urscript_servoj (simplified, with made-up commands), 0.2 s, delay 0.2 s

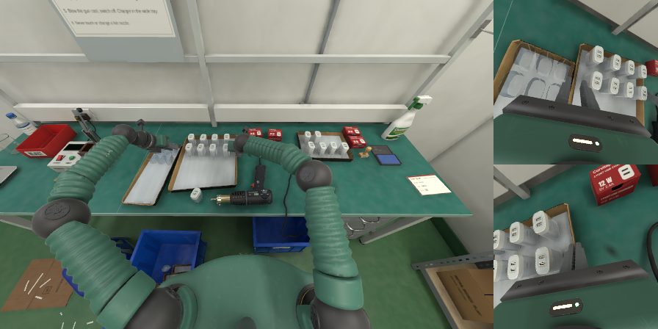R joints 2 66 50 65 103 -39 66, 734 57 776, 58 16 -80, 3 -98 -18, 3. L joints 59 70 74 67 129 -51 0, 695 380 836, 53 -24 -82, -4 -97 25, 22. Torso joints 471. Base. Head 0 52. Camera 110 3 1451, 61 0 -79, 0 -100 0
right: servoj([0.0384, 1.1478, 0.8683, 1.1403, 1.7902, -0.6815, 1.1486])
right: rq_move(249)
left: servoj([1.0229, 1.2213, 1.2976, 1.1692, 2.2541, -0.8963, 0.0049])
left: rq_move(203)
set_torso([0.471])
set_base([0.000, 0.000, 0.0000])
set_head([-0.0001, 0.9089])

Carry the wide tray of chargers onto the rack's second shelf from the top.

right: servoj([0.0774, 1.1301, 0.8676, 1.1805, 1.7869, -0.6686, 1.1438])
right: rq_move(255)
left: servoj([0.9994, 1.2248, 1.2778, 1.2027, 2.2324, -0.8471, 0.0514])
